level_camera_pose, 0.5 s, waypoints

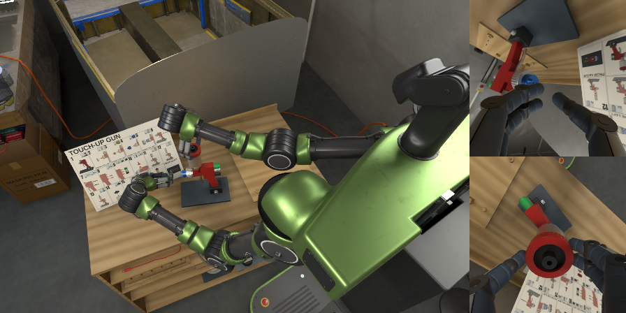R -165 865 707, 0 100 0, -44 0 -90, 52, tips 0 -34 145, 12 35 147, -12 36 147. L -283 992 668, 54 54 65, -84 25 49, 11, tips 0 15 146, 12 -13 146, -12 -13 147. Base. Camera 2066, -1 79 61, 100 1 0
R459716427500600500456500410052t500500500i500500500m500500500 L429748417554554565416525549011t500500500i500500500m500500500 B500500500

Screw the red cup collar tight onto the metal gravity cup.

R459716427500600500481500402057t500497500i500503500m500503500 Li500499500
